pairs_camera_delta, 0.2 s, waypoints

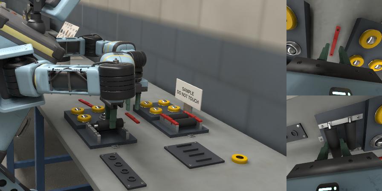R -119 99 1394, -6 96 27, -44 -27 85, 35. L -46 50 1650, -7 96 27, 89 -7 45, 32. Base. Camera 564, 6 -96 -28

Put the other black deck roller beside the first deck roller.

R: position x=+1 y=+17 z=+4 rotation rx=+0.0 ry=+0.0 rz=+0.1 grip=-35 | L: position x=-1 y=+23 z=+4 rotation rx=+0.0 ry=+0.2 rz=+0.1 | base forward=+0 left=+0 turn_left=+0.0
